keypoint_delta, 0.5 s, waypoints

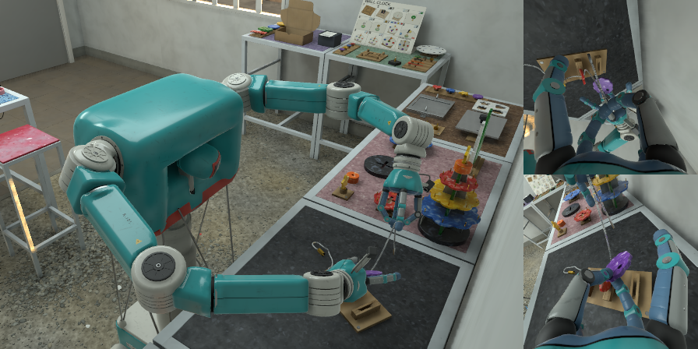R 244 700 713, 55 46 70, 6 81 -58, 0, tips 0 -5 122, 76 0 121, 0 8 122, -75 0 122. L 323 618 784, -16 81 -56, 96 -1 -29, 0, tips 0 4 112, 75 0 121, 0 -4 113, -75 0 122. Base. Camera 817, 2 53 85, 100 -3 0

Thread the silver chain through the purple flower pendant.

R488528501524450500521447514t500514490i500500500m500480485r500500500 L458480483500501502500501502t500493494i500500500m500511492r500500500 B500500500
